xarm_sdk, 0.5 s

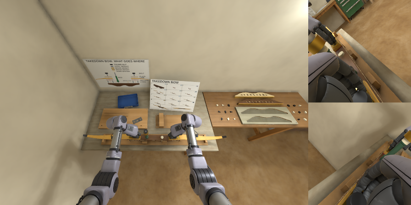R 462 -159 111, -1 -1 -100, -24 97 -1, 23, tips 14 28 124, 22 67 125, 5 65 124, -11 40 60, -27 37 55. L 463 153 111, 1 0 -100, 15 99 1, 23, tips 16 -28 124, 22 -67 125, 5 -66 125, -11 -40 60, -27 -38 55. Base. Head 0 58. Camera 229 0 968, 53 0 -85, 0 -100 0
right.set_servo_cartesian([462.2, -158.7, 110.6, -179.5, -0.6, -166.0])
right.set_gripper_position(205)
right.move_thumb(13.9, 28.0, 123.8)
right.move_index(22.3, 67.4, 125.1)
right.move_middle(5.0, 65.0, 124.1)
right.move_ring(-11.4, 40.2, 60.2)
right.move_little(-27.1, 37.4, 54.8)
left.set_servo_cartesian([463.1, 153.1, 110.9, 179.7, 0.5, 171.3])
left.set_gripper_position(204)
left.move_thumb(15.9, -28.2, 123.7)
left.move_index(22.2, -66.6, 124.7)
left.move_middle(5.0, -65.9, 124.6)
left.move_ring(-11.5, -40.4, 60.3)
left.move_little(-27.2, -37.8, 55.1)
base.move(0.0, 0.0, 0.0)
head.move(0.0, 57.9)

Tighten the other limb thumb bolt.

right.set_servo_cartesian([462.2, -157.7, 110.9, -179.9, 0.0, -226.3])
right.set_gripper_position(102)
right.move_thumb(14.0, 27.4, 124.4)
right.move_index(22.3, 68.0, 125.2)
right.move_middle(5.0, 65.0, 123.7)
right.move_ring(-11.5, 40.5, 59.5)
right.move_little(-27.2, 37.7, 54.6)
left.set_servo_cartesian([463.6, 152.2, 111.8, 180.0, 0.0, 111.4])
left.set_gripper_position(98)
left.move_thumb(15.9, -27.9, 122.7)
left.move_index(22.3, -68.0, 124.7)
left.move_middle(5.0, -66.3, 123.9)
left.move_ring(-11.5, -40.7, 59.4)
left.move_little(-27.3, -38.1, 54.9)
